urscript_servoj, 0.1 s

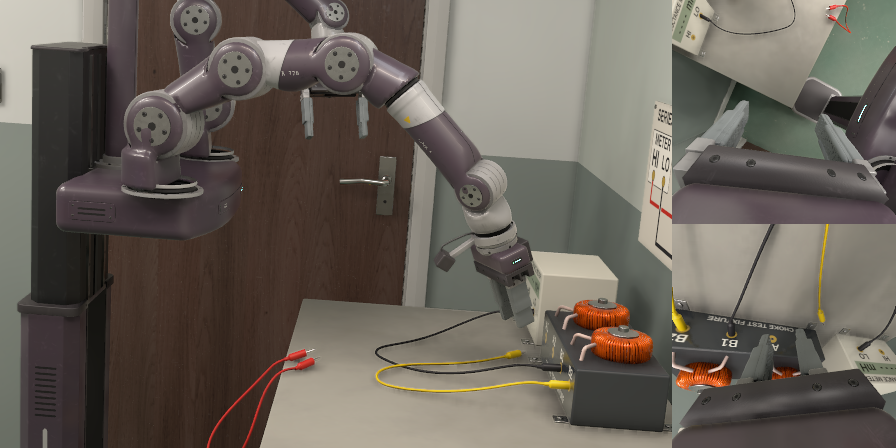R joints 8 53 18 64 28 29 -58, 638 -222 105, 35 18 -92, -45 89 0, 34. L joints 8 -10 4 134 27 48 81, 317 147 329, 14 -32 -94, -96 -29 -5, 94. Torso joints 820. Base. Camera 423 -1832 560, -5 98 -20, 100 6 6
servoj([0.1444, 0.9221, 0.3142, 1.1201, 0.4862, 0.4998, -1.0071]) # right
rq_move(163) # right
servoj([0.1365, -0.1745, 0.0766, 2.3449, 0.4712, 0.8458, 1.4154]) # left
rq_move(0) # left
set_torso([0.820])
set_base([0.000, 0.000, 0.0000])

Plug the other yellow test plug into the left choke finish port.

servoj([0.0693, 0.9681, 0.3275, 1.0653, 0.5512, 0.5274, -1.1336]) # right
servoj([0.1367, -0.1745, 0.0765, 2.3449, 0.4721, 0.8460, 1.4148]) # left
set_base([0.000, 0.000, 0.0002])
